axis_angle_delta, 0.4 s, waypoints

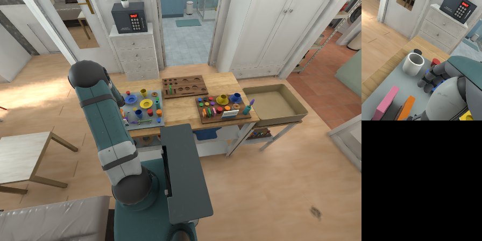R 242 -583 896, 24 -3 -97, -4 -100 3, 58, tips 15 10 125, 21 83 126, 4 83 125. Base. Head -100 56. Camera -72 103 1641, -10 -56 -82, -98 18 0

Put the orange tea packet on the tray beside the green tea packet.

position: 0.9 0.4 0.0; rotation: 0.52 -0.81 0.28 0.2; gripper: 5.9; thumb: 0.0 0.0 0.0; index: 0.0 0.0 0.0; middle: 0.0 0.1 0.1
base: 0.0 0.0 0.0
head: 0.8 0.0
